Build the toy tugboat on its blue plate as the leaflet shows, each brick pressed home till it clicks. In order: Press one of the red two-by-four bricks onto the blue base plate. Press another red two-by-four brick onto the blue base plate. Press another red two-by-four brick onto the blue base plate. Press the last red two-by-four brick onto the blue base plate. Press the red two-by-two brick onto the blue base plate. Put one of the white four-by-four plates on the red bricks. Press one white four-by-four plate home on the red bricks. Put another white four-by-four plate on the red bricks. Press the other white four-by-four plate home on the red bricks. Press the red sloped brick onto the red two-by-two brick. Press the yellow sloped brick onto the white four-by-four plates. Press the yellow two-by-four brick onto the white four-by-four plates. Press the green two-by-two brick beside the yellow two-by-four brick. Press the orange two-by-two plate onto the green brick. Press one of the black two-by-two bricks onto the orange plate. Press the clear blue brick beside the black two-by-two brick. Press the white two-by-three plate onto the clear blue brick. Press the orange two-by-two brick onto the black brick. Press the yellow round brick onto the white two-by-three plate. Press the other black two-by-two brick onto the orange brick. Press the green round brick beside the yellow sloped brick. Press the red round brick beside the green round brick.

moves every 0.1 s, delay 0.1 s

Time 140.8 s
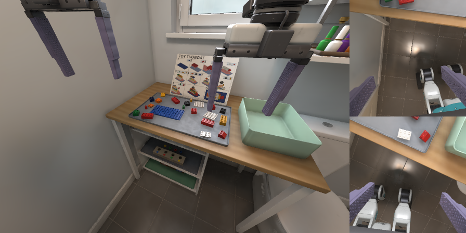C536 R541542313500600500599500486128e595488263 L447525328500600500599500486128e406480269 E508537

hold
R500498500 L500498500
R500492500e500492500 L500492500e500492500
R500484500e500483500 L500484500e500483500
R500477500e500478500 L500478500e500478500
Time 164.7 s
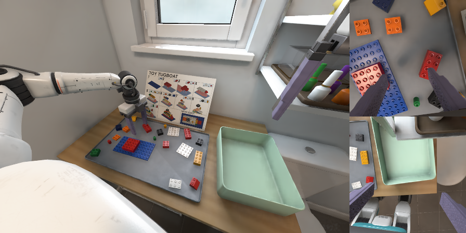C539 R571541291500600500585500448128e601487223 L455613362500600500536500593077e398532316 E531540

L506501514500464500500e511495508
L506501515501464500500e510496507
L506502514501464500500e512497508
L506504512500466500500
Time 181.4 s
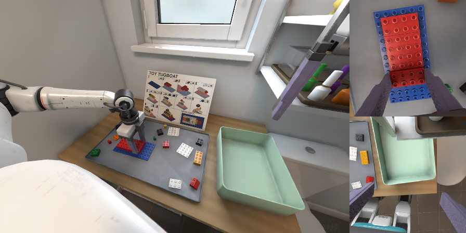C539 R571541291500600500585500448128e601487223 L457621337500600500528500596062e390537309 E531540

L500504500
hold
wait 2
L499500500
L499498499
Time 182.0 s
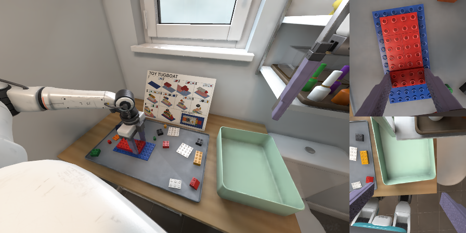C539 R571541291500600500585500448128e601487223 L458621337500600500528500596062e390537309 E531540

hold
L501500500
L501502500
L500504500
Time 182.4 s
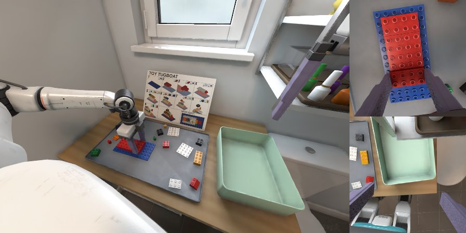C539 R571541291500600500585500448128e601487223 L458621337500600500528500596062e390537309 E531540

hold
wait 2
L499500500
L499498500
hold
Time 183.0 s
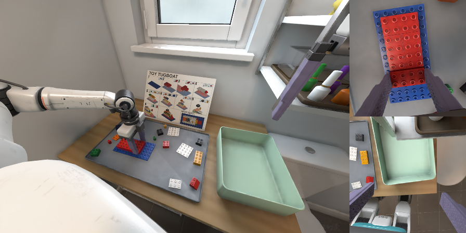C539 R571541291500600500585500448128e601487223 L457621337500600500528500596062e390537309 E531540

L501500500
L501503500
L500504500
hold
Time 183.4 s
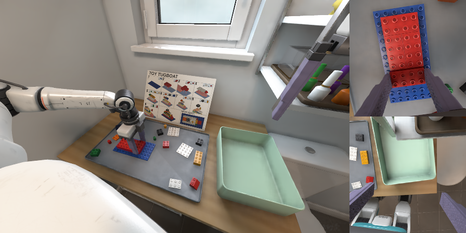C539 R571541291500600500585500448128e601487223 L458621337500600500528500596062e390537309 E531540

hold
L499500501
L499498501
hold
L500500500
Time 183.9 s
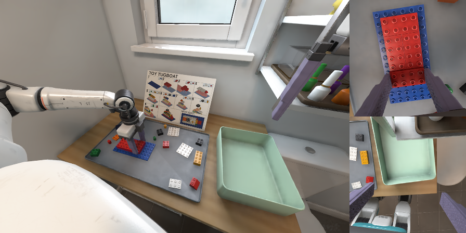C539 R571541291500600500585500448128e601487223 L457621337500600500528500596062e390537309 E531540

L500503500
L500504500
hold
hold
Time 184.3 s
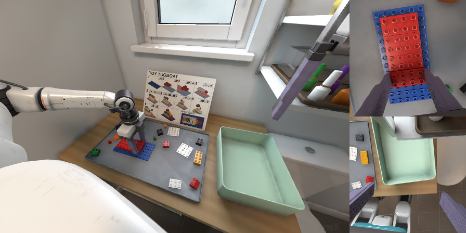C539 R571541291500600500585500448128e601487223 L457622337500600500528500596062e390537309 E531540

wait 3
L500505500
L500508500
L500511500
L500513500
L500512500
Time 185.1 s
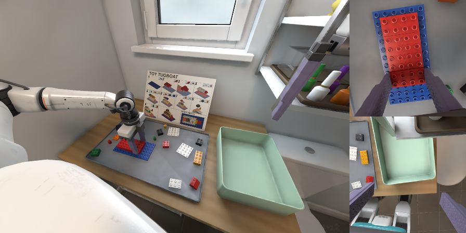C539 R571541291500600500585500448128e601488224 L457622338499600501528500596062e390537310 E531540

hold
hold
L500506500
L500501500499500499510
L500500500499500499509
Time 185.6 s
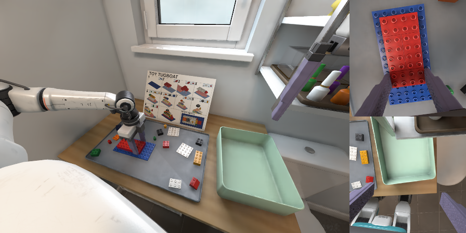C539 R571541291500600500585500448128e601488223 L457622337500600500528500596062e390537309 E531540

hold
L500500500500500500500
hold
hold
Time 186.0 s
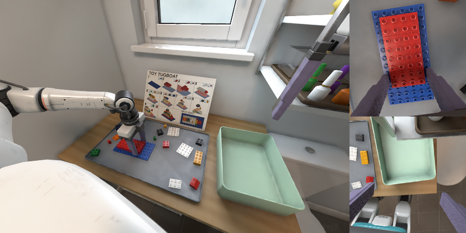C539 R571541291500600500585500448128e601487223 L457622337500600500528500596071e390537309 E531540

hold
hold
L501492500
L504483500
Re500501500 L516475503500497500500e510488510
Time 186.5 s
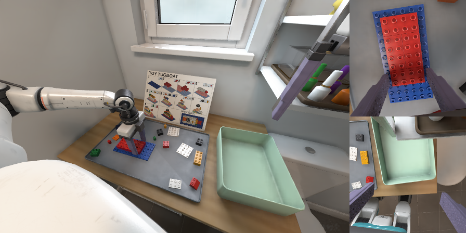C539 R571541291500600500585500448128e601487223 L458620337500600500528500596071e390537309 E531540

L531472506500493500474
L544483509500489501500
L551499508500486500500
L550508508500486500500
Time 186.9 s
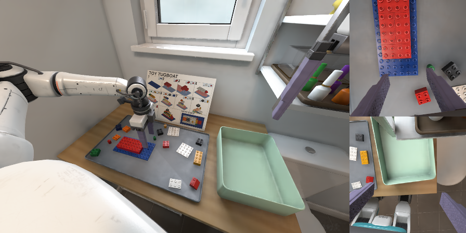C539 R571541291500600500585500448128e601487223 L475612340499600500513500599068e405529321 E531540

L543510507500488499500
L530511505500491499500
L516511503500495499500
L507507502501498499500
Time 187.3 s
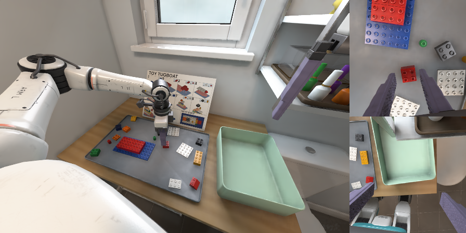C539 R571541291500600500585500448128e601487223 L488616342499600499499501600045e417529327 E531540

hold
hold
hold
L500506499
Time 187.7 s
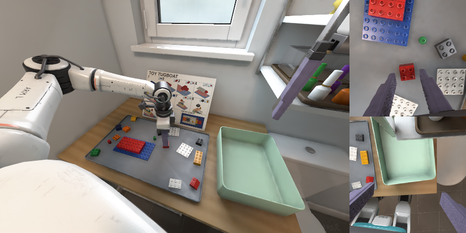C539 R571541291500600500585500448128e601487223 L490617343500600500498500600045e419529328 E531540

L500513499
L500516499
L500516500
L500512500
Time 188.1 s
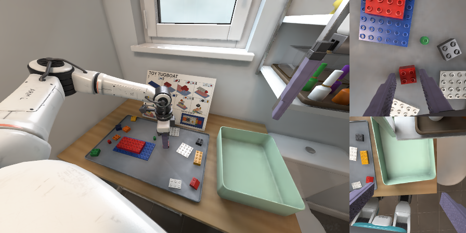C539 R571541291500600500585500448128e601487223 L490623342500600500498500600045e420532329 E531540

L500507500
L500503500
hold
hold
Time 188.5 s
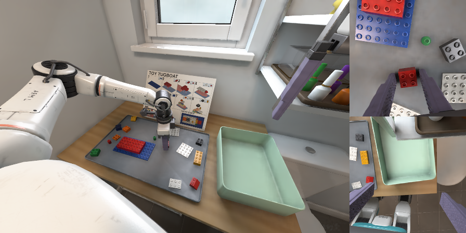C539 R571541291500600500585500448128e601487223 L490625342500600500498500600045e420532329 E531540

L500500500500500500473
hold
hold
hold
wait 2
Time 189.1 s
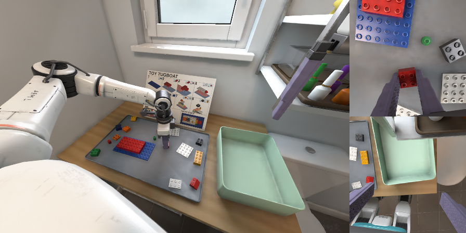C539 R571541291500600500585500448128e601487223 L490625342500600500498500600030e420532329 E531540

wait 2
L497492499e496494498
L491484497500502500500e490490495
L476479492500508500500e471494487
L461480488499515500500e458499479
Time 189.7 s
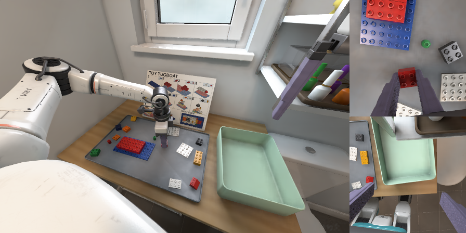C539 R571541291500600500585500448128e601487223 L487620341500600500501500600030e418530328 E531540

L455485486499517500500
L457492485499516501500
L469500489500512501500
L482505495500507501500
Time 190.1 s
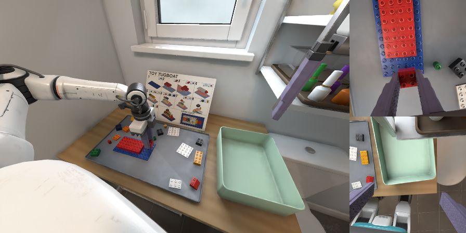C539 R571541291500600500585500448128e601487223 L468615335501600500526499596030e396533315 E531540

L492505498
hold
L500500500
hold
L500501500
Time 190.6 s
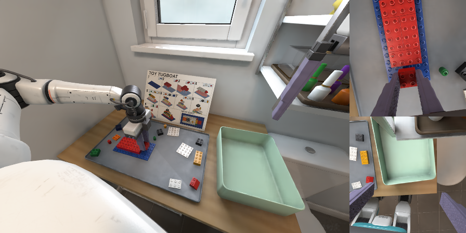C539 R571541291500600500585500448128e601487223 L465616335500600500529500596030e395534314 E531540

L500505500
L499510500
L499511501
L499510500
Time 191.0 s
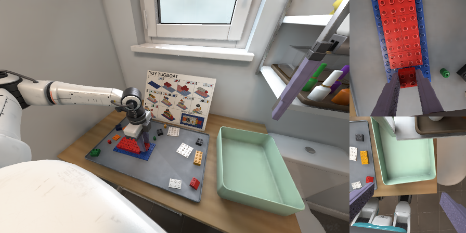C539 R571541291500600500585500448128e601487223 L465619335500600500528500596030e395534314 E531540

L500508500
L500505500
L500504500
L500503500
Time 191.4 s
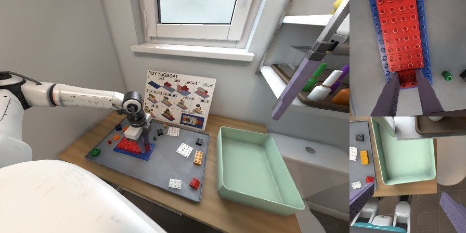C539 R571541291500600500585500448128e601487223 L465622335500600500528500596030e396535315 E531540

L500502500
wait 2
L500505500
L500507500
hold
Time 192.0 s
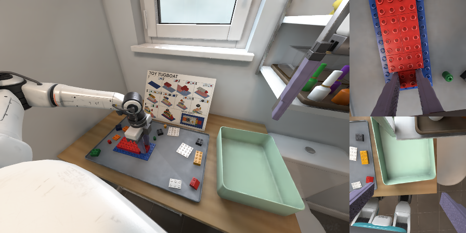C539 R571541291500600500585500448128e601487224 L465623335500600500528500596030e396535315 E531540

L500505500
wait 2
L500502500
L500500500500500500510
L500500500500500500509
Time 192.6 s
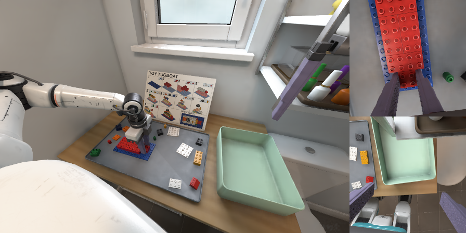C539 R571541291500600500585500448128e601487223 L465623335500600500528500596030e396535315 E531540

hold
hold
hold
hold
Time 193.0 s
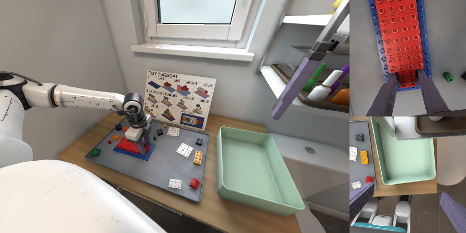C539 R571541291500600500585500448128e601487223 L465623335500600500528500596039e396535315 E531540

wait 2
L501490500
L504479500
L516469500500502500500
L531465500500504500538e524481517
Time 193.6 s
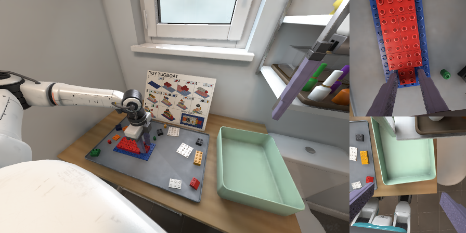C539 R571541291500600500585500448128e601487223 L466619335500600500528500596039e395534314 E531540

L546477500500507500500
L556493500499509500500
L560505500499510500500
L560509500500511500500
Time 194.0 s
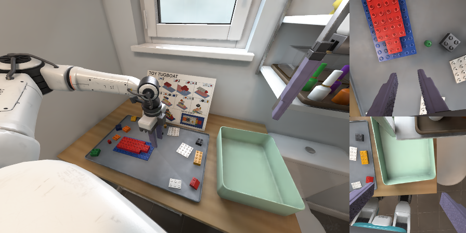C539 R571541291500600500585500448128e601487223 L484609335500600500538500593039e411527325 E531540

L556511500500511499500
L549512500500509499500
L535512501501506499500e535503506
L520511501501504499500e520501502
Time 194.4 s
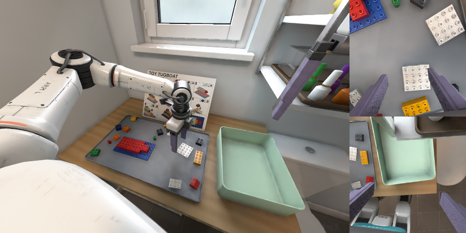C539 R571541291500600500585500448128e601487223 L510614335499600499552501585077e440527333 E531540

L508507501
hold
hold
hold
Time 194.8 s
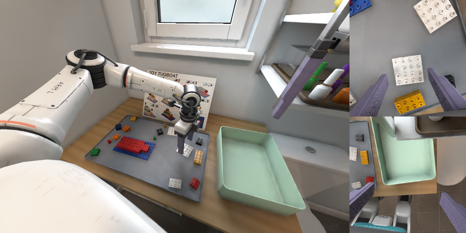C539 R571540291500600500585500448128e601487223 L514616335500600500554500584077e442527333 E531540

L500508501
L499515501
L499519500
L500519500
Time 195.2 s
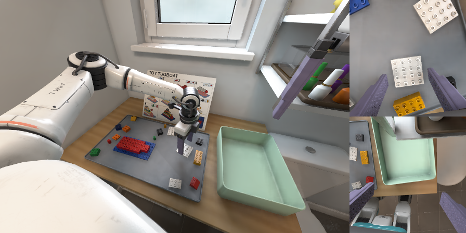C539 R571540291500600500585500448128e601487223 L513620335500600500554500584077e442529333 E531540

L500515500
L500509500
hold
L500501500
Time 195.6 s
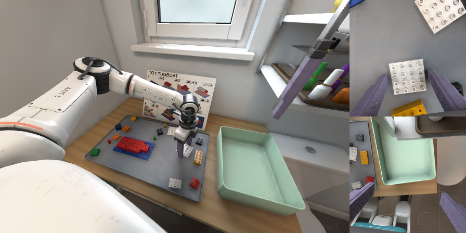C539 R571540291500600500585500448128e601487223 L513625335500600500554500584077e443532334 E531540

L500500500500500500473
hold
hold
hold
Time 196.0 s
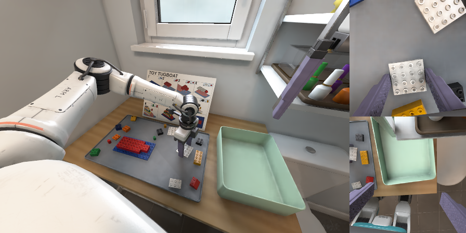C539 R571540291500600500585500448128e601487223 L514626335500600500554500584063e443532334 E531540

hold
hold
L495490501
L487480501
L468477503500497500500
